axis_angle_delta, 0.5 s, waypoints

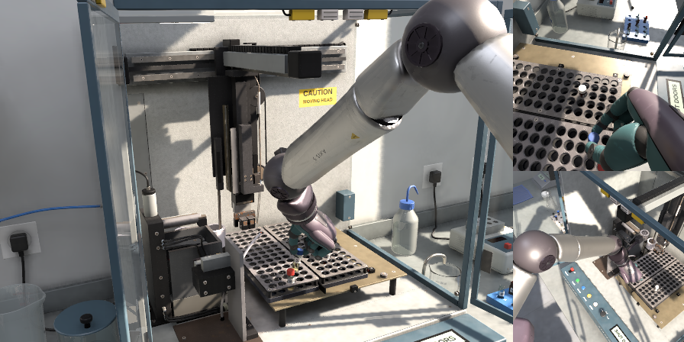R 509 478 80, 26 46 -85, 59 -77 -24, 3, tips 15 34 124, 16 59 126, 7 45 63, -11 43 56, -22 42 51. Camera -308 236 496, 89 36 -28, 37 -93 -3

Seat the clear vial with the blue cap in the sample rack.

position: -0.2 0.1 -0.3; rotation: 0.95 -0.14 0.29 0.2; gripper: 0.0; thumb: 0.1 0.9 -0.3; index: 0.2 -0.9 -0.3; middle: 0.0 0.0 0.0; ring: 0.0 0.0 0.0; little: 0.1 -0.1 0.1
